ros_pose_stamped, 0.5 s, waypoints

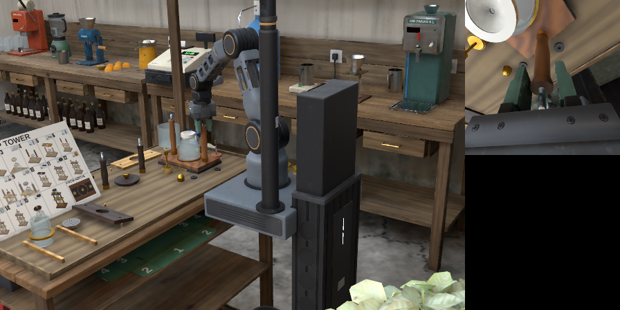R 460 -154 178, 0 0 -100, -54 -84 0, 33. Base. Camera -904 1451 833, 57 -75 -34, -80 -60 -4
pose: {position: {x: 0.4602, y: -0.1538, z: 0.1784}, orientation: {x: -0.960, y: 0.281, z: -0.001, w: 0.002}}
gripper: {position: 0.0335}
base: {forward: 0.0000, left: 0.0000, turn_left: 0.000}

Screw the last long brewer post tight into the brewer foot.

pose: {position: {x: 0.4600, y: -0.1536, z: 0.1783}, orientation: {x: -0.947, y: 0.321, z: -0.001, w: 0.002}}
gripper: {position: 0.0005}
